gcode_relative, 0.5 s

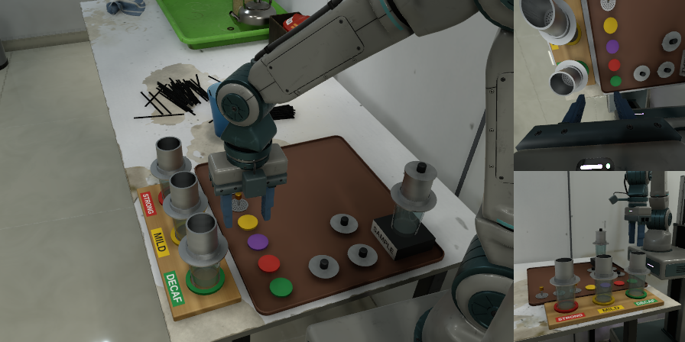R 326 269 187, 0 1 -100, 0 -100 -1, 53. Camera -229 427 743, 74 -23 -63, -29 -96 2

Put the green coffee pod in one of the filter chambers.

G91 G1 X-19.3 Y-47.3 Z-76.6 A-0.4 B0.0 C0.5 S53.1
